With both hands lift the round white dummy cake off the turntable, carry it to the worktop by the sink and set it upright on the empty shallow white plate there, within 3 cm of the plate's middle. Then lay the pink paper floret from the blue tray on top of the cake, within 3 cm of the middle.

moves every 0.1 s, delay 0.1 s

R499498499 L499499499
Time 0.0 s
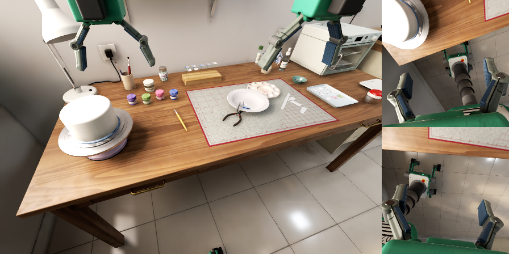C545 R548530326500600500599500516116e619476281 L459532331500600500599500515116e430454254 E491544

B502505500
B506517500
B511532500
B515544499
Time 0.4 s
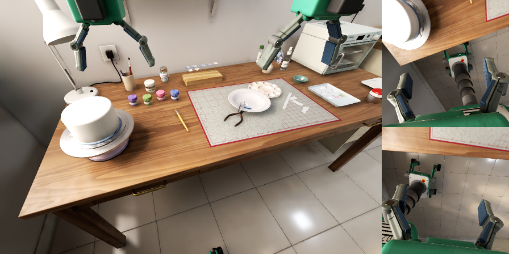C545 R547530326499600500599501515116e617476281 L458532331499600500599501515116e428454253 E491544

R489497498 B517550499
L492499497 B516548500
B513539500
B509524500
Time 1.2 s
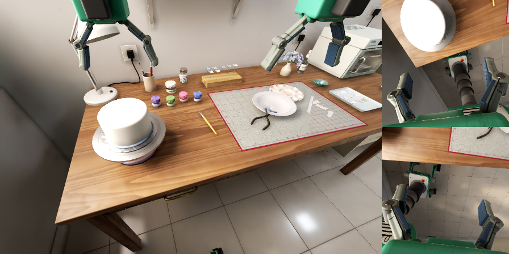C545 R550530326500600500599500515116e622477281 L461532331500600500599500515116e433455254 E491544

hold
hold
hold
hold
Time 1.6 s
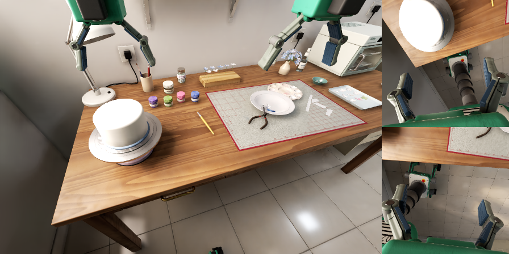C545 R548530326500600500599500515116e619476281 L459532330500600499599501515116e430454254 E491544

hold
hold
R489504503501493501495 L494504501501507499495 B500500500
R474510507502486502486 L485510503502514498486
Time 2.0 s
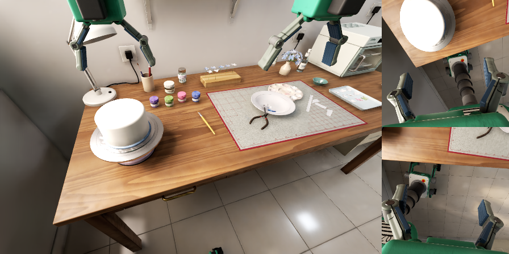C545 R548530326500600500599500516116e619476281 L459532331500600500599500515116e430454254 E491544

R458517512502478503500 L474516506504522497500
R449520515503473504477e471507532 L468520507504527497477
R446523516504471505500e469512535 L467522507505529497500
R447523516504470505486e468514534 L469522508505530497490
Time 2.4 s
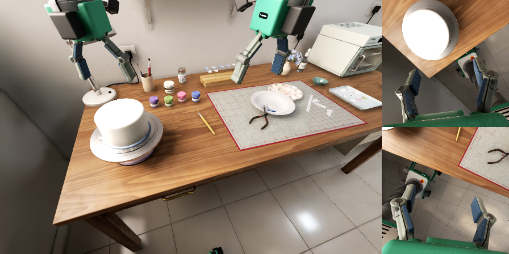C545 R530538332495600502588503548093e609476290 L449540333505600504598496481093e418456256 E491544

R448523516504470505500e466517533 L470521508505530497500
R448523517504470505492e465520532 L470521507505530497491
R448523517504470506500 L469522507505530497500
R447523516504470506500 L469522507505530497500
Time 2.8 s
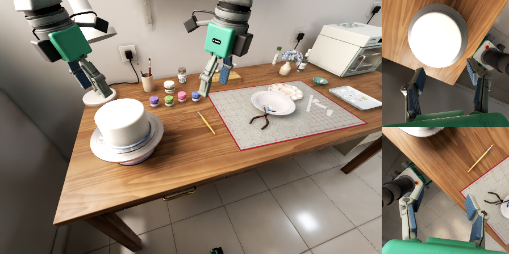C545 R508549339487599503558505581075e595483304 L436550337512599507580495440075e400463260 E491544

R447523516504470506500 L469521507505529497500
R447523516504470505500e458531525 L470521507505529496500
R448523516504470505500e457536523 L470522507505530497500
R450523516504471505500 L471521507505529497500
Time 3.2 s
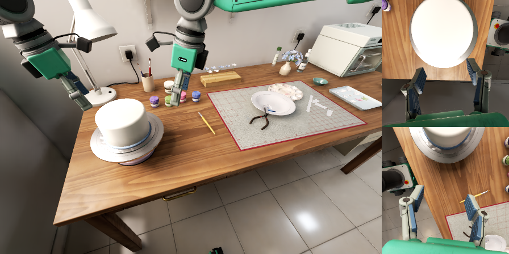C545 R486559346480598500518504598076e578493315 L423560341521598507547496412075e383474263 E491544

R458519514504476505500 L475517506504524498500
R469513509503482504500 L482512504503518498500
R485505504502490503500 L492505501502510499500
R497500501
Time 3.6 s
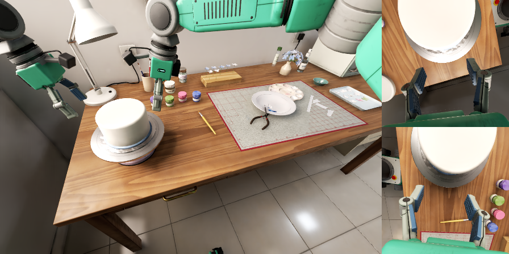C545 R470567351475597496486501599076e563504320 L414567343526596504516500401075e372485265 E491544

hold
L503498499500500501500
hold
hold
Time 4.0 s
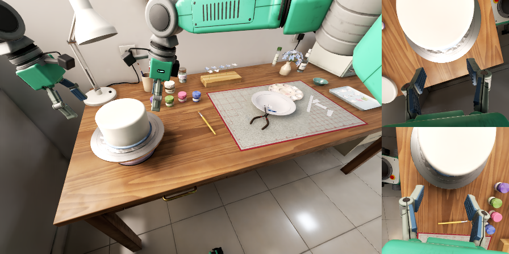C545 R470567352474597496485500599076e562505320 L414567343526597504515500401075e372486265 E491544

R501498499 L501497498
R502497499
R502497499
hold
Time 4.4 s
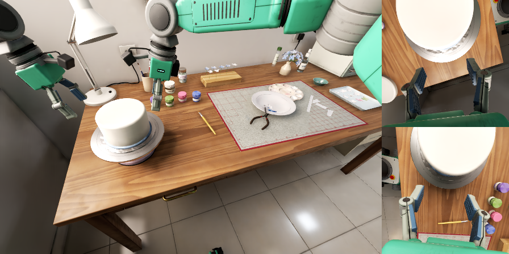C545 R470566352474597496485500599076e562505320 L414566343526597504515500401075e372486265 E491544

hold
R500507498 L502506500
R498516498 L503516500
R497527499e492519506 L504527500
R496533500 L505532501
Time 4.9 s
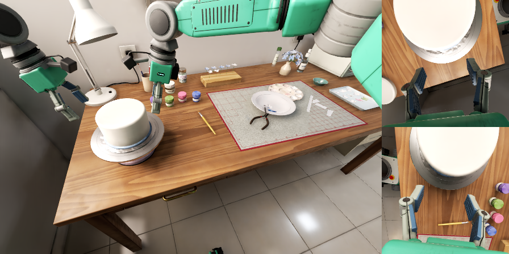C545 R469570352474597496485500599076e561507321 L414570343526597504515500401075e372487267 E491544

R494536499500500500500 L507535501
R492532498 L510532501500500500500
R488522497 L513521501e505515515
R486511497 L516510501
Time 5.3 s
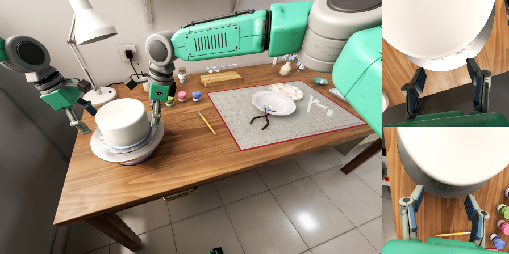C545 R466584351475597496485500599076e558514322 L417585344526597504515500401075e373492272 E491544

R487502496 L516502501
R490499496 L513499500
R491498497 L511498500
R492498498 L510498500
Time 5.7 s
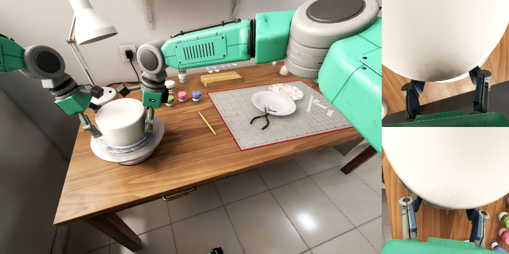C545 R461588350475597496485500599076e552516322 L423588345526597504515500401075e376494275 E491544

R492498497 L510498501
hold
hold
R493494496500500502492 L510494500500500498493
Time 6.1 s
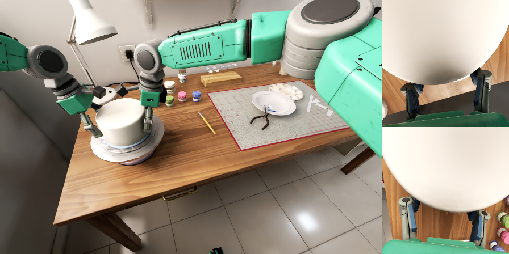C545 R460588351476597496485500599077e550516322 L423588345524597503515500401076e377493276 E491544

R493489496e496504500 L510489500
R492480496e496499499 L509479500
R494472495 L511471499
R501462494 L518462498
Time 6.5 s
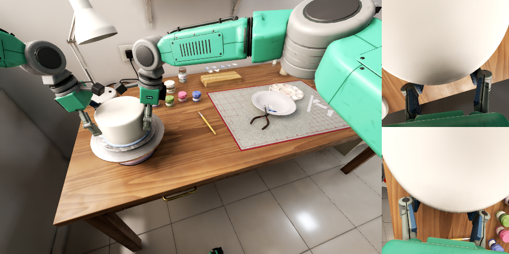C545 R460585351477597496485500599077e551516321 L423585345524597503515499401077e377492275 E491544

R510458492 L527458496
R524463491 L540463495
R534472489e538488500 L551473493
R540480488 L557480492
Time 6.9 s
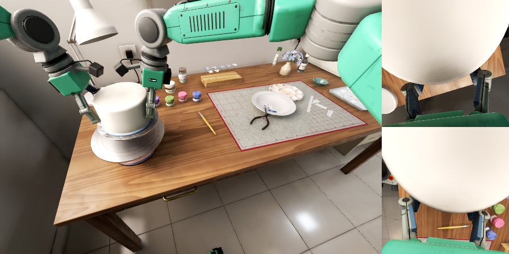C545 R467571350477597497485500599077e559506320 L430571344524597503515500401076e381484272 E491544

R541483488 L558484491
R541485487 L558485491
R541485487e542496493 L558485491501500498504
R541485488e544498491 L558485491
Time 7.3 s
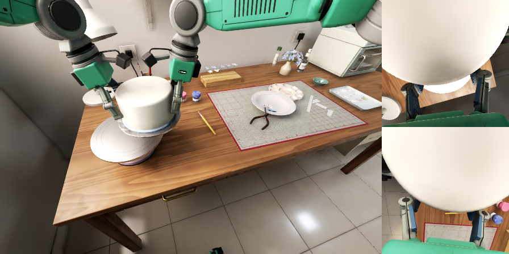C545 R486565346476597496485500599077e578501318 L449565341524597503515499401076e392478274 E491544

R541486488499500502500e542500490 L558485491
R541485488 L558485491
R539486488 L556485491e530499509
R532487489 L550487492e526501508
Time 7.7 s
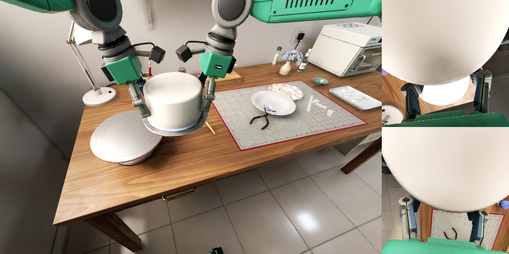C545 R506560343476597497485500599077e598500313 L469560337523597503515499401076e405474276 E491544

R523490490 L540489494e522501506
R509493493 L526493497501500496500e514502504
hold
hold
